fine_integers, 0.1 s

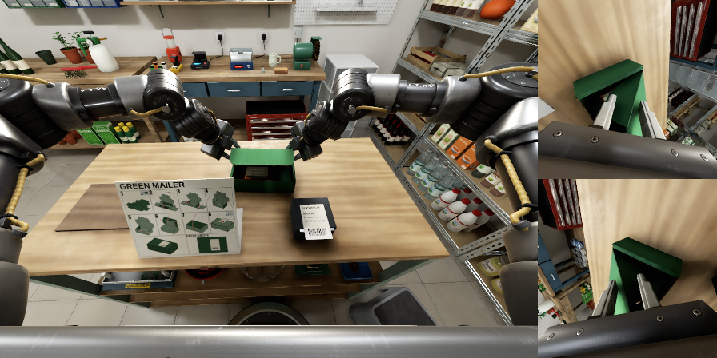R 616 -84 1007, 43 30 -85, -77 -38 -52, 35. L 622 125 1005, 41 -32 -85, 74 -43 52, 39. Base. Head 0 49. Camera 128 0 1420, 66 0 -75, 0 -100 0
61600,-8441,100669,-22429,13574,-2984,3500,62210,12500,100476,22873,12839,2871,3927,0,0,0,-4,8483

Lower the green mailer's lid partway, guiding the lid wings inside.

60529,-8426,98904,-22051,13232,-4010,3208,61142,12810,98907,22419,12391,3761,3225,7,0,-1,-8,8470
